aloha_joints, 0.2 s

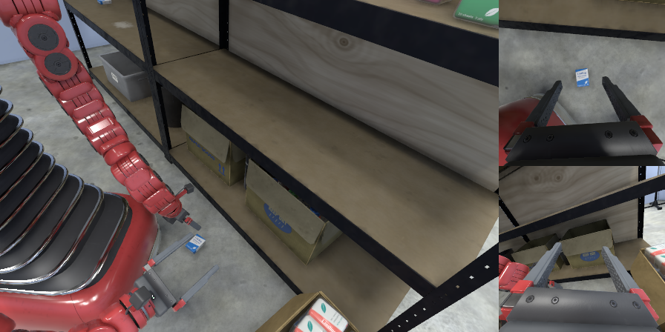R joints -23 -4 23 11 -17 24 -106, 502 -130 467, 60 80 -7, 72 -57 -39, 80. L joints -44 0 5 16 -14 -23 -75, 392 131 201, 22 33 -92, 83 -56 0, 80. Torso joints 387. Camera 595 -418 1028, 0 72 -69, 100 7 6
[-0.774, -0.003, 0.087, 0.283, -0.239, -0.401, -1.303, 1.00, -0.402, -0.064, 0.400, 0.199, -0.300, 0.417, -1.841, 1.00, 0.387]

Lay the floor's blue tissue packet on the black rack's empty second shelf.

[-0.775, 0.000, 0.086, 0.276, -0.243, -0.395, -1.299, 1.00, -0.413, -0.062, 0.398, 0.193, -0.296, 0.420, -1.850, 1.00, 0.362]
